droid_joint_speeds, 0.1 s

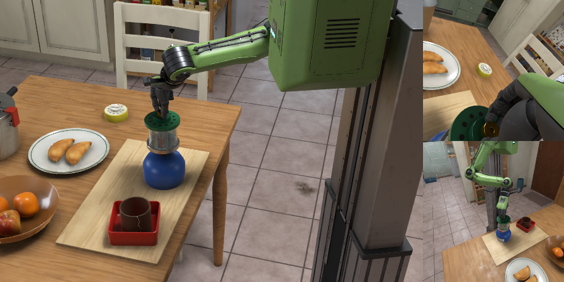R joints -22 41 115 -90 93, 317 -430 245, 0 -1 -100, 23 -97 1, 17, tips 15 29 124, 23 62 124, 5 61 124, -10 40 63. Torso joints 939. Base. Camera 395 953 1086, -13 -82 -56, -99 15 1

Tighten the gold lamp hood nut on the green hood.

[0.31, -0.21, -0.16, -0.49, 0.31, 0.98, 0.007, 0.024, -0.011, 0.000, -0.011, -0.002, 0.002, -0.012, -0.003, 0.000, 0.000, -0.009, -0.001, 0.000, 0.000, 0.00]
